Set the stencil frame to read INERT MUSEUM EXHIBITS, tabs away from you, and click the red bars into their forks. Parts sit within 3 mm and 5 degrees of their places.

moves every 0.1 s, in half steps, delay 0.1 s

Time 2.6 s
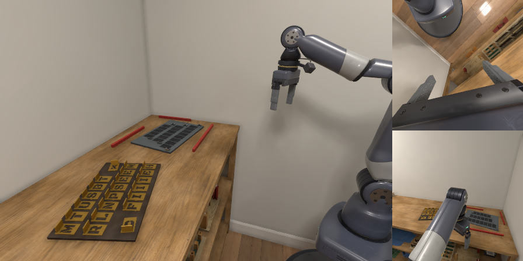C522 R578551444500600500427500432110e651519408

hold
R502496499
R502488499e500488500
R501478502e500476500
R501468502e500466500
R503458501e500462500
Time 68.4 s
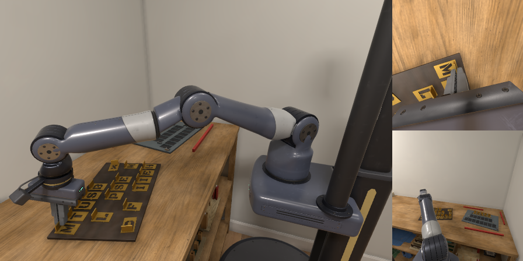C522 R412607358484599499401484502002e499535388

hold
hold
hold
R501480502
R500458504
R508446521501502502500
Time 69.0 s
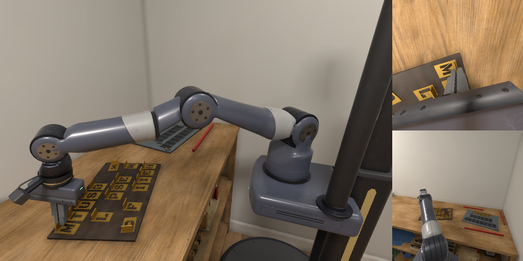C522 R411604358484599500401484502002e500533388

R514454544500504500500
R524468573499506498500
R529482595500508496500
R532490604500510496500
R532496604500510496500
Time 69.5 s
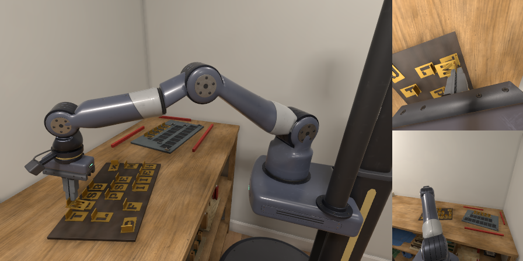C522 R416596375486599500401486507002e504515399

R531498607498510496500
R531498607498510496500
R532498604500510496500
R532498604500508496500
R530498605501508497500
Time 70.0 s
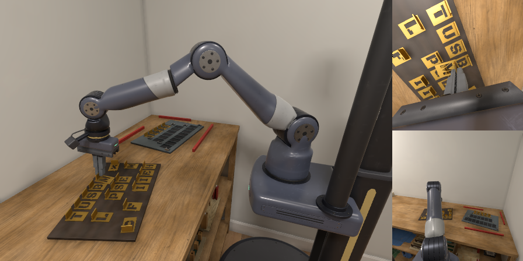C522 R423596401489599501402489516002e508506410

R530498605501510497500
R532496604500510496500
R532498604498510496500
R532498604499510498500
R532498604501510497500
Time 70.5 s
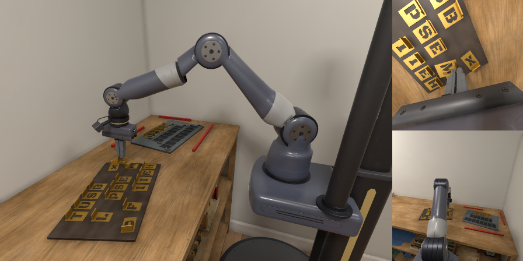C522 R431596433492600501403492525002e513501426

R530498605500510496500
R530498605500508496500
R529498603498508496500
R532496604499510498500
R532498604501510497500
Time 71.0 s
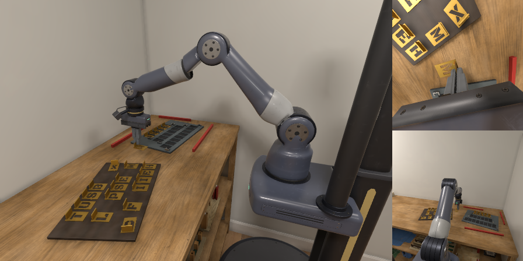C522 R438596458496600501405496532002e515501437

R530498605500510496500
R529502603500510496500
R530506601501508497500
R527514589501508497500
R521520572499506498500
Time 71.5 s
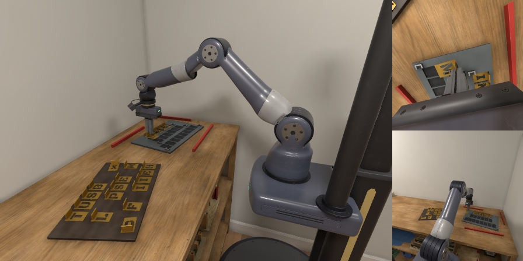C522 R446597486499600501409499541002e517505451

R513524547499504498500
R508522527
R505512511
hold
hold
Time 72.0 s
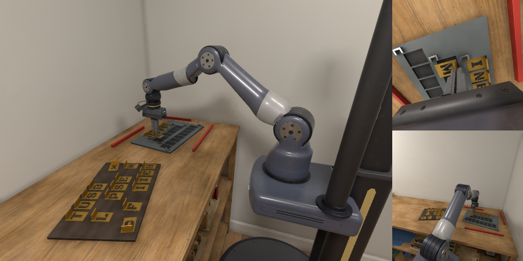C522 R449602498500600500410500544002e516511458

hold
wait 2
R501500497
R500500496
hold
hold
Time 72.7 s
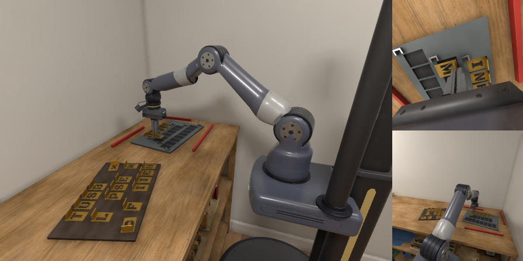C522 R449603498500600500410500544002e516511458

hold
R503508501501502502500
R503520501
R502522499
R500518500
R500514500
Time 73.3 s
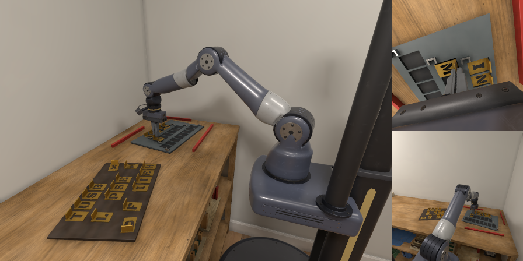C522 R449607498500600501410499545002e516512458

R502512499
hold
hold
hold
R503498501500500500515
hold
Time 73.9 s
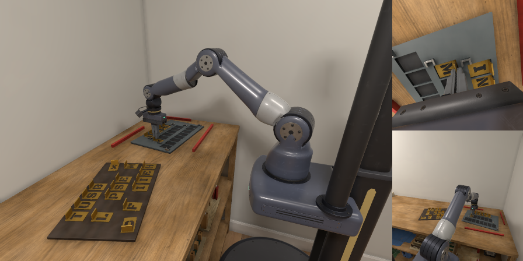C522 R449609498499600501410499544002e515513459

hold
hold
hold
hold
R502486499
R502460499
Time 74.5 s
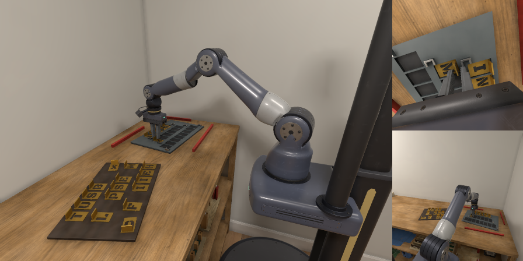C522 R449609498500600501410499545017e515513459

R497444488501498502500
R492448469501496502500
R485464441500494500500
R475478414500492500500
R469488397501490502500
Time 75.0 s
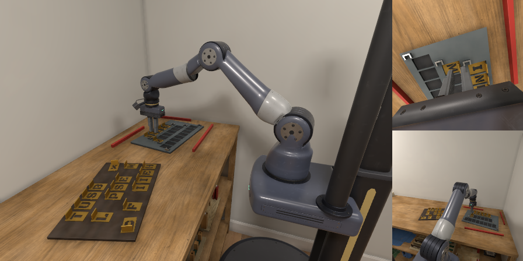C522 R447598491499600501409499542017e517507454

R468496391501488502500
R469498393500488500500
R470498395498488501500
R469498393499488503500
R469498393499490503500
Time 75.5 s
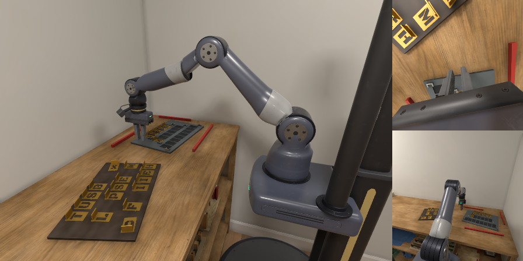C522 R438597463498600501405498532017e514503440

R469498393500490500500
R470500395500488500500
R469500393499488503500
R469498393499490503500
R467496394499490503500
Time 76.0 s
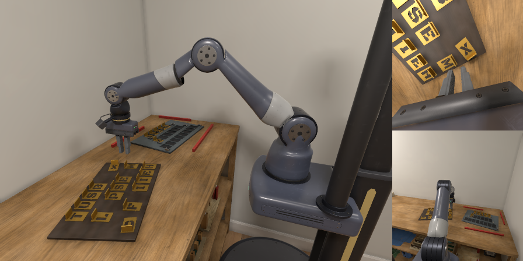C522 R428597431497600501402496521017e508506423

R469498393499488503500
R471498397501488502500
R470498395501488502500
R467500394498488501500
R467502394498490501500
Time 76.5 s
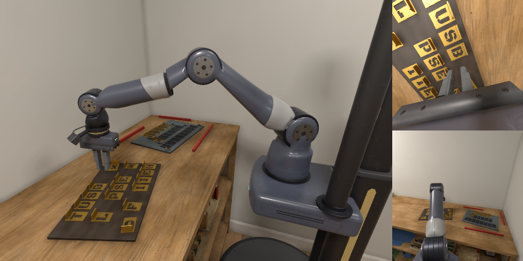C522 R419597401495600501401495510017e503515409

R472508403499490503500
R477512418501490502500
R482516440
R489520463498496501500
R496514482
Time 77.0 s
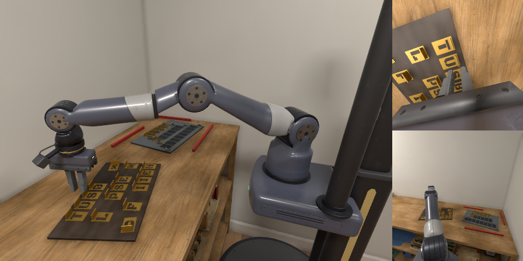C522 R413600379495600501400495503017e497531398

R500504496
hold
hold
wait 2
R504498503
hold
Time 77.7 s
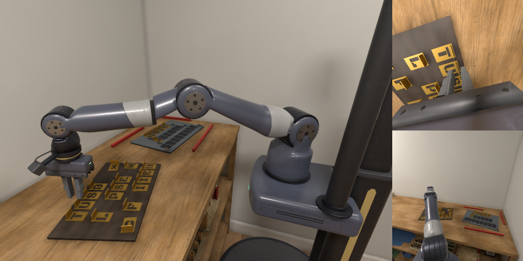C522 R412602377494600500400494502017e497531398

R502496504
hold
R504498503
hold
R503506501
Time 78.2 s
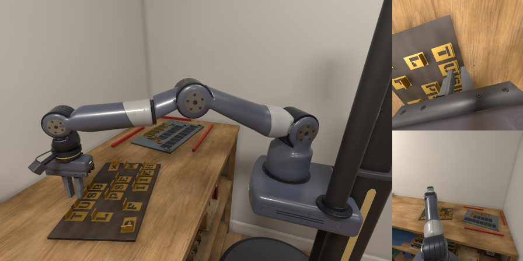C522 R412602378494600500400494502017e497531398

R500520500
R500528500
R501524502501500502500
R503514501501500502483
hold
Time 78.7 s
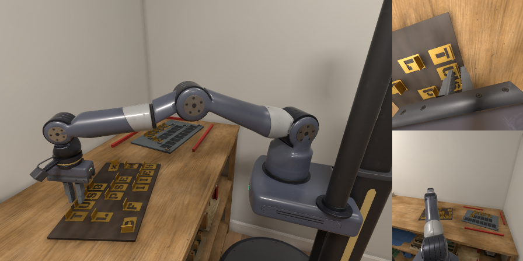C522 R412607378494600500400494502017e497533398

R503500501
hold
R501500502
hold
hold
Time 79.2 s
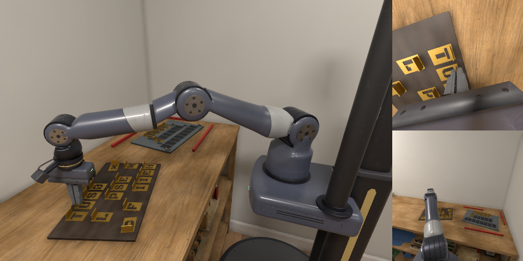C522 R412608378494600500400494502002e497533398

hold
hold
R501478502
R503456505
R509446520500502500500
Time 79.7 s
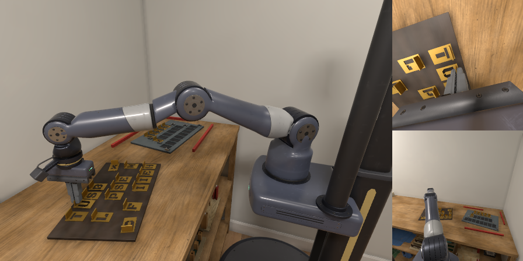C522 R412605378494600500400494502002e497533398

R518456542500506500500
R525472572499508498500
R533484593499508498500
R535492603499510498500
R536494605500510500500
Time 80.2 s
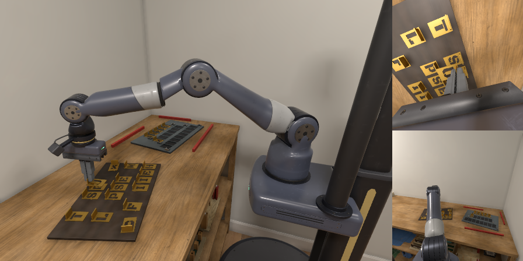C522 R418597398495600500401495509002e503515408

R536498605502510499500
R536498605501510497500
R535498603499510498500
R535498603499510498500
R536496605499510498500
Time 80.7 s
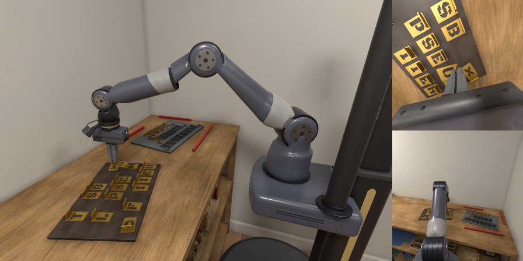C522 R426597423496600500402496517002e507507419

R536496605502510499500
R536498605502510499500
R535498603499510498500
R535498601499510498500
R535498603500510500500
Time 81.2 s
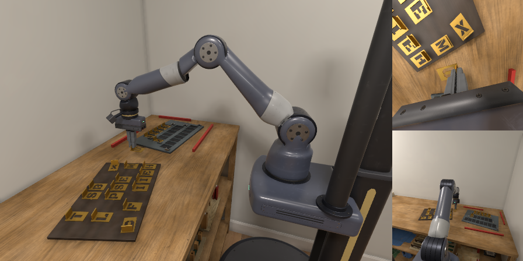C522 R436597454498600500404498528002e513503435

R536498605502510499500
R534498604501510497500
R533498602499510498500
R535498601500510500500
R535502603500512500500
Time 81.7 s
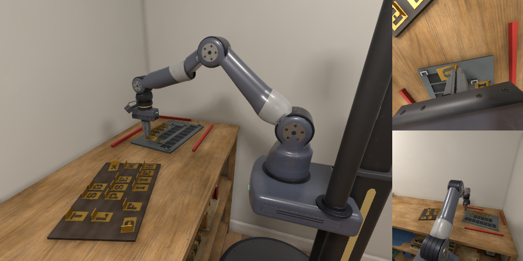C522 R444597479499600500407499536002e516504446

R535504601502510499500
R530510587501508497500
R524516570500508500500
R515520546500504500500
R510520526500502500500
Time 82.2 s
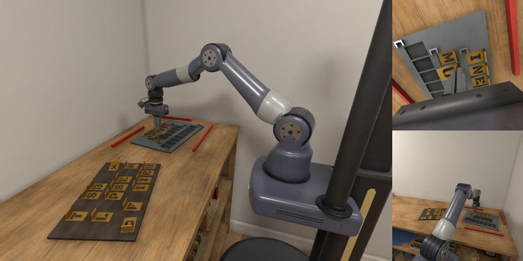C522 R452600503499600500410499543002e518510460

R505512511
hold
hold
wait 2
R501498497
R500498496
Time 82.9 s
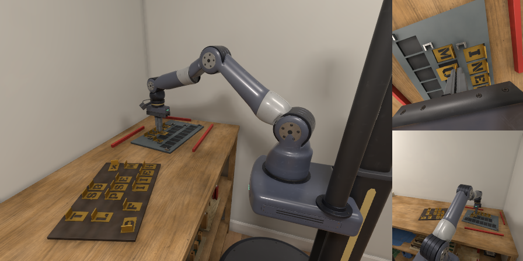C522 R452602505499600500410499544002e518511461

hold
hold
hold
R503512501
R504524503
R503526501502502499500
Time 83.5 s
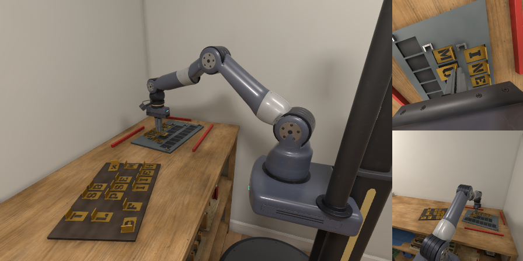C522 R452604505499600500410499544002e518511461

R502516499
R502514499
R503512501
R502508499
hold
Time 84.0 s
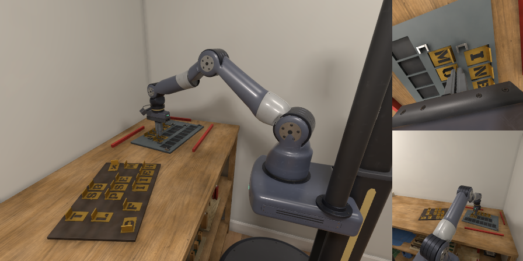C522 R452609505500600501411499545002e517514462

R502498499
hold
hold
hold
R502498499500500500515
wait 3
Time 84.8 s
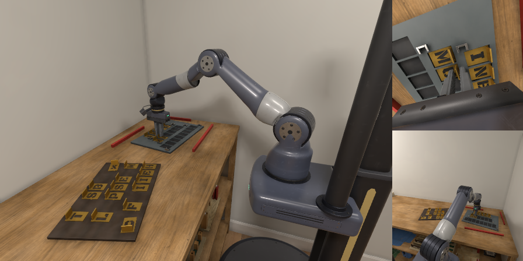C522 R452609505500600501411499545017e517514462

R502484499
R502460499
R498444490500498500500
R491448471500496500500
R482462444501494502500
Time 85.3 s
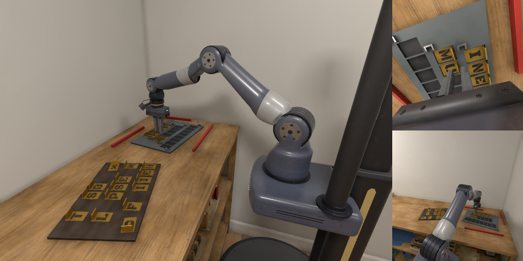C522 R452601503500600501410499544017e518511461

R473478415499490503500
R467490398498488501500
R466496396500490500500
R466498396501490502500
R466498396501488502500
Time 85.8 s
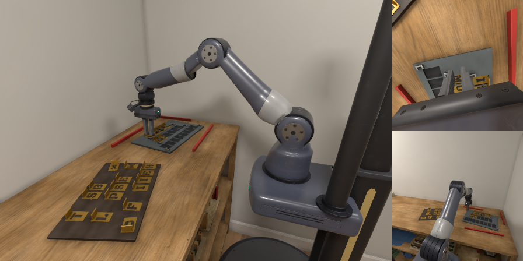C522 R442597477499600501406498535017e516504446

R466498395499488503500
R467500398499490503500
R466498396499490503500
R466498396500488500500
R466498396500488500500
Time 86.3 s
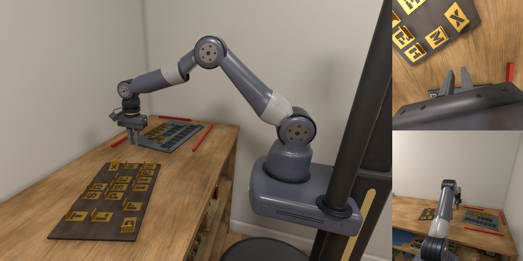C522 R433597448497600501403497524017e511504432

R465500397499488503500
R465498399499488503500
R465498397499490503500
R467498398501490502500
R466498396501488502500
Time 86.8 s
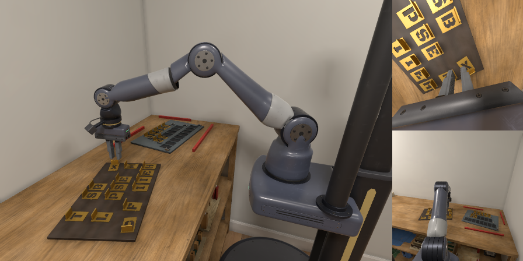C522 R423597420496600501401496514017e506509419

R465500399499488503500
R465502399499490503500
R469506406498490501500
R473514420500490500500
R482518444
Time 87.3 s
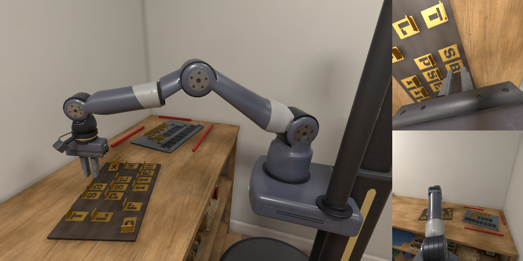C522 R415598396495600501400495505017e501519408

R490518465499496503500
R495512485
R500506496
hold
hold
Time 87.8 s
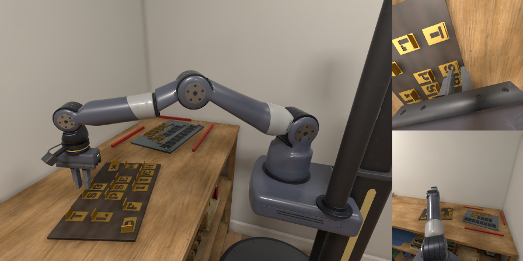C522 R412602389494600501400494502017e498527404

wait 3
R502498504
hold
R504498503
hold
hold
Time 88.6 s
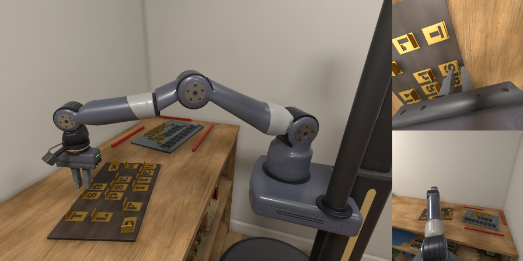C522 R412602389494600500400494502017e498526404

R501512502
R500524500
R500526500
R500516500500500500500
R501508502
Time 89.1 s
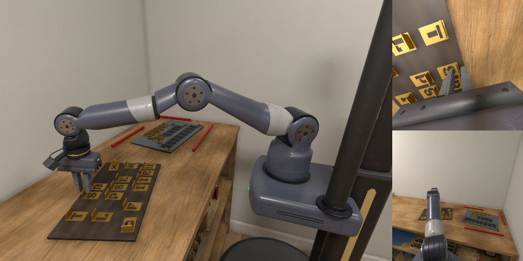C522 R412606389494600500400494502017e497528404

hold
hold
R503498501500500500483
hold
R503500501
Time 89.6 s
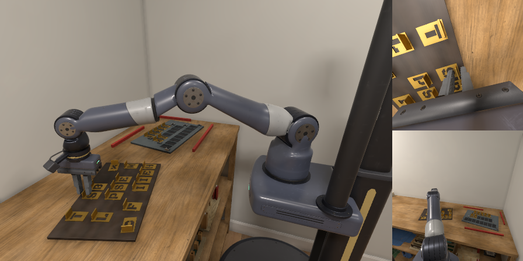C522 R412608389494600501400494502014e497530404

hold
hold
hold
R503478501
R504456505
